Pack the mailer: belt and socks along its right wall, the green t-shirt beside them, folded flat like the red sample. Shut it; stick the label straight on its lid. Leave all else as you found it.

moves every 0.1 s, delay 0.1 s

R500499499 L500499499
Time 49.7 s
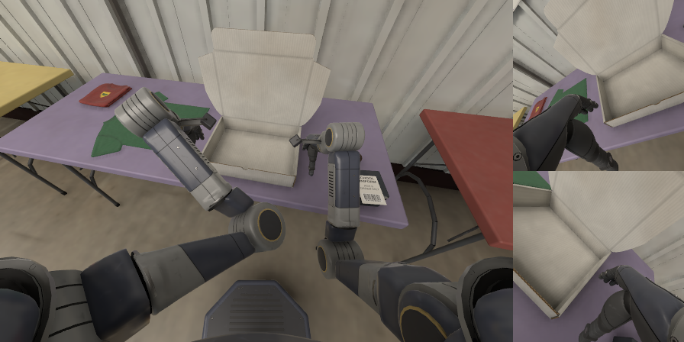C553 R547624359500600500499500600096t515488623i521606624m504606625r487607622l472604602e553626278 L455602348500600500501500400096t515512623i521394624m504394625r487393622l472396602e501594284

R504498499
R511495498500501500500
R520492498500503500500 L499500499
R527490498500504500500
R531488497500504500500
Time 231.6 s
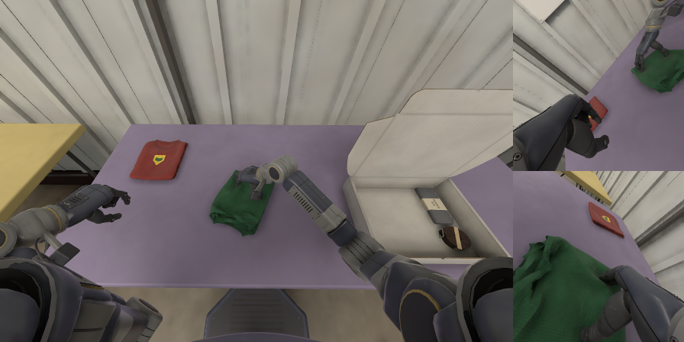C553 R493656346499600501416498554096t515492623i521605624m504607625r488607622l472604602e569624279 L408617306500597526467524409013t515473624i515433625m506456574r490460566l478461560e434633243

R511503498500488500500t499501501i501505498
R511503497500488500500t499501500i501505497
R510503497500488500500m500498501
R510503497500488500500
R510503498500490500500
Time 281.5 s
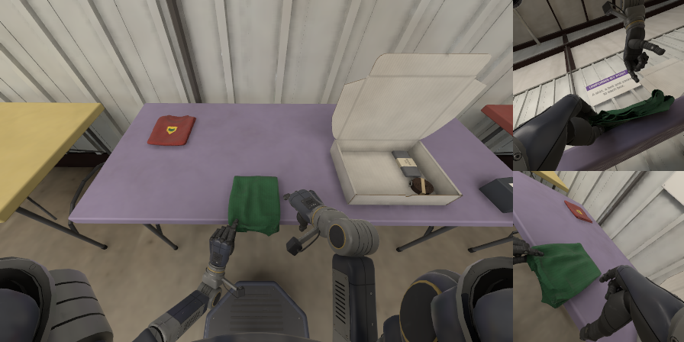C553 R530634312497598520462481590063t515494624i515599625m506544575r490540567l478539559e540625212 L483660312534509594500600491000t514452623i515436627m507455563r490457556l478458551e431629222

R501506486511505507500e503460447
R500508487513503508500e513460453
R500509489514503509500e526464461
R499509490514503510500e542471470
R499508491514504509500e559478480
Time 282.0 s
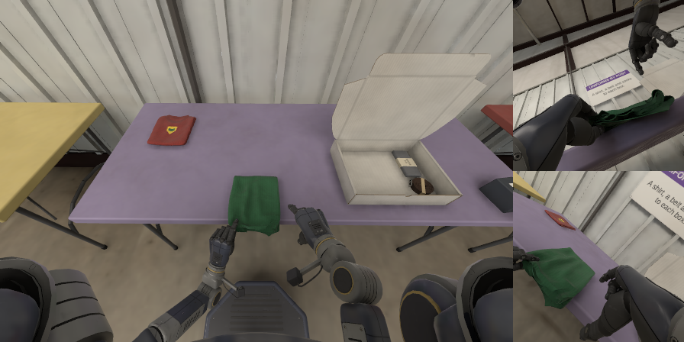C553 R531637305487591540476458588063t515494624i515599625m506544575r490540567l478539559e543605185 L483660312534508594500600491000t514452623i515436627m507455563r490457556l478458551e431629222

R499509491513504509500
R499509490513504509500
R499510491513504509500
R497510492514504509500
R495510493515503508500
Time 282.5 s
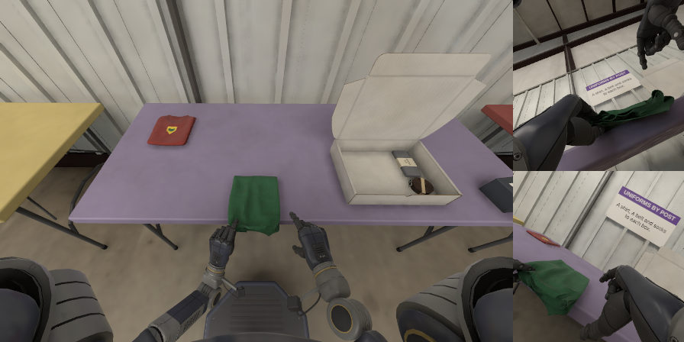C552 R530642301477577560490437577063t515494624i515599625m506544575r490540567l478539559e580597185 L483660312534509594499600491000t514452623i515436627m507455563r490457556l478458551e431629222

R494512493515501505500e522514524
R493513494516499503500
R492515496516499502500
R492516497516499501500
R491516497517499500500
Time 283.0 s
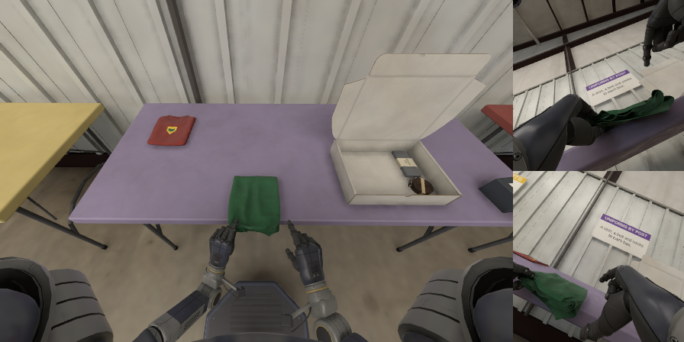C553 R526649297470551580500416554063t515494624i515599625m506544575r490540567l478539559e590605198 L483660312534509594499600491000t514452623i515436627m507455563r490457556l478458551e431629222

R491517497517498500500
R491517497516498501500
R492517497516499501500
R491517497516499500500
R493515498513498500500
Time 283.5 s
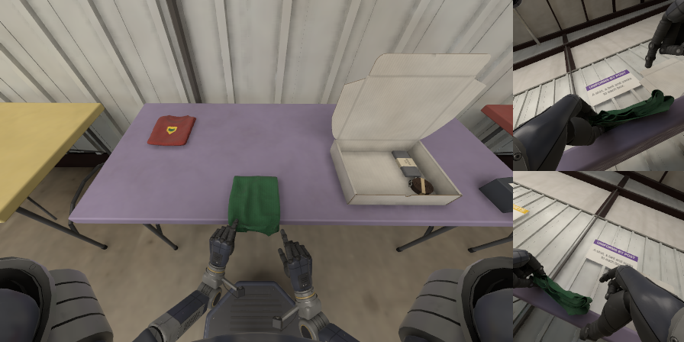C553 R522657296467523591500403524063t515494624i515599625m506544575r490540567l478539559e583619210 L483660312534509594499600491000t514452623i515436627m507455563r490457556l478458551e431629222

R495511499510499500500
R497506499506500500500
hold
hold
R499500503
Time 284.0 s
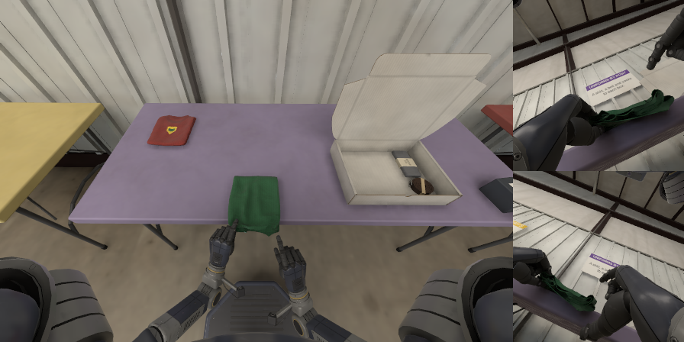C553 R519661295465508594500400508063t515494624i515599625m506544575r490540567l478539559e576626218 L483660312534509594500600491000t514452623i515436627m507455563r490457556l478458551e431629222

R498500507
R497500511
R497500514
R496501515
R496501514
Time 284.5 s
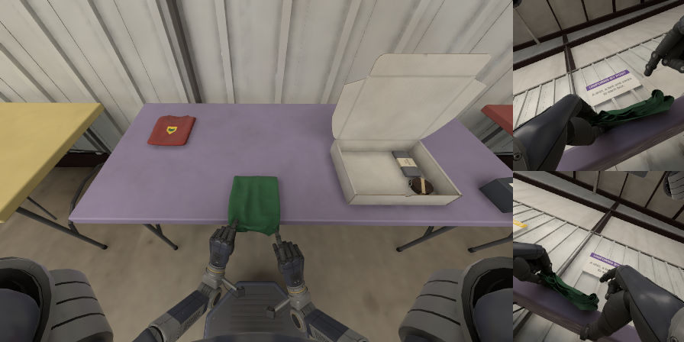C553 R518662300465508594500400508063t515494624i515599625m506544575r490540567l478539559e575627220 L483660312534509594500600491000t514452623i515436627m507455563r490457556l478458551e431629222

R496500515
R496500515499499500500
R496500515
R497500514
R497500511
